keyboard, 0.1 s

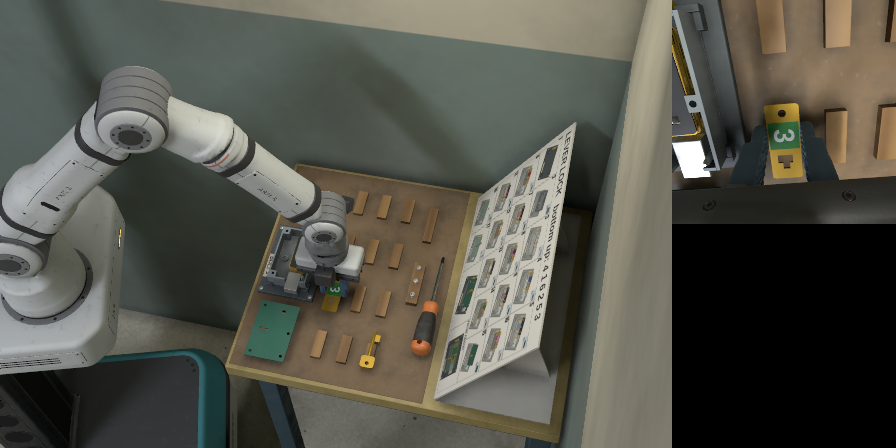R -127 1527 885, -1 100 0, 97 1 -26, 27. Base. Camera 1544, -7 83 55, 100 8 0

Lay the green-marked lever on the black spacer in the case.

> r3 x3
